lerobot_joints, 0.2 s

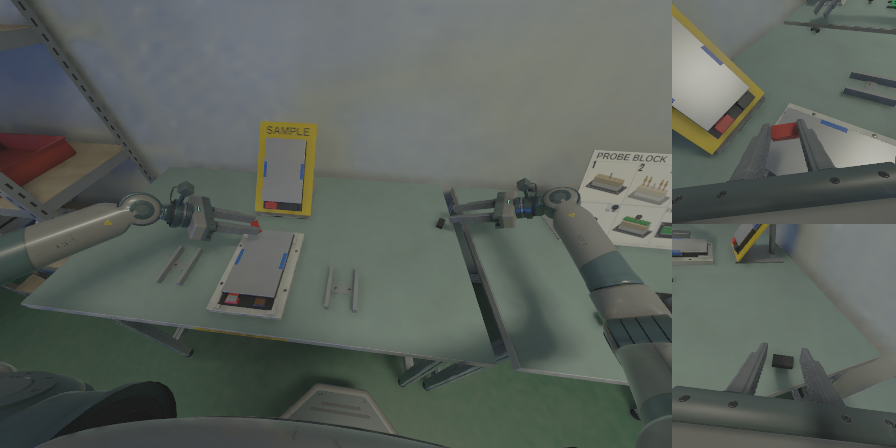R joints 41 44 -26 71 -81 72 -65, 728 -334 76, 35 74 -57, 91 -42 0, 52. L joints 29 77 -42 118 -80 37 -33, 555 315 122, 45 -65 -62, -82 -57 0, 42. Torso joints 750. Base. Camera 134 10 624, 67 8 -74, 12 -99 0
{"right_j1.pos": 40.6, "right_j2.pos": 44.1, "right_j3.pos": -26.1, "right_j4.pos": 71.5, "right_j5.pos": -81.0, "right_j6.pos": 72.0, "right_j7.pos": -64.6, "right_grip.pos": 41, "left_j1.pos": 28.9, "left_j2.pos": 77.3, "left_j3.pos": -42.0, "left_j4.pos": 117.9, "left_j5.pos": -80.5, "left_j6.pos": 36.7, "left_j7.pos": -32.5, "left_grip.pos": 33, "t1.pos": 749.8, "forward.pos": 0.0, "left.pos": 0.0, "turn_left.pos": 0.0}

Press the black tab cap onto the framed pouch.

{"right_j1.pos": 40.6, "right_j2.pos": 43.4, "right_j3.pos": -26.4, "right_j4.pos": 70.5, "right_j5.pos": -81.3, "right_j6.pos": 71.6, "right_j7.pos": -65.4, "right_grip.pos": 41, "left_j1.pos": 28.9, "left_j2.pos": 77.2, "left_j3.pos": -42.0, "left_j4.pos": 117.9, "left_j5.pos": -80.5, "left_j6.pos": 36.8, "left_j7.pos": -32.6, "left_grip.pos": 25, "t1.pos": 749.8, "forward.pos": 0.0, "left.pos": 0.0, "turn_left.pos": 0.0}
